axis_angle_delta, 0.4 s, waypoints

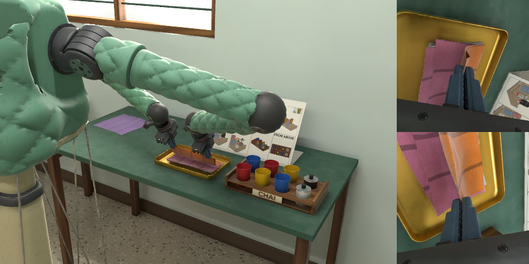R 565 -406 857, 47 -4 -88, 88 -7 48, 2. L 580 -222 858, 48 -4 -88, 87 -7 48, 2. Base. Camera -855 -1087 1626, 82 42 -39, 46 -89 1

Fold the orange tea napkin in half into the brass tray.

right position: -1.7 0.1 -2.2; rotation: -0.08 -1.00 0.00 8.3; gripper: 0.4
left position: -1.7 0.2 -2.2; rotation: -0.06 -1.00 0.00 8.1; gripper: 0.4
base: 0.0 0.0 0.0
